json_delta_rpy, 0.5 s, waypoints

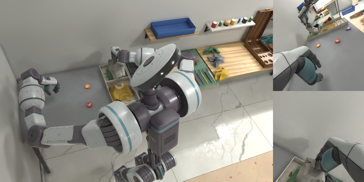R 763 -255 182, 27 -8 -96, 91 -30 28, 0, tips 20 46 154, 28 64 155, 6 63 153. L 750 280 107, -1 6 -100, -11 99 6, 22, tips 21 -37 153, 30 -79 155, 6 -79 154. Base. Camera -381 511 1531, 45 -42 -78, -58 -81 10

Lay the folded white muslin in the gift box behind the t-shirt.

{"right": {"position": {"x": 52.6, "y": -7.4, "z": -2.0}, "rotation": {"roll": -1.1, "pitch": -3.9, "yaw": 0.0}, "thumb": {"thumb_x": 5.2, "thumb_y": 33.4, "thumb_z": -14.0}, "index": {"index_x": 0.7, "index_y": -22.5, "index_z": -10.1}, "middle": {"middle_x": 0.5, "middle_y": -7.6, "middle_z": -4.1}}, "left": {"position": {"x": 0.0, "y": 0.0, "z": 0.1}, "thumb": {"thumb_x": 0.1, "thumb_y": 0.2, "thumb_z": 0.4}, "index": {"index_x": -0.4, "index_y": -0.2, "index_z": 0.0}, "middle": {"middle_x": 0.0, "middle_y": -0.4, "middle_z": 0.2}}, "base": {"forward": -0.1, "left": 0.1, "turn_left": 0.0}}
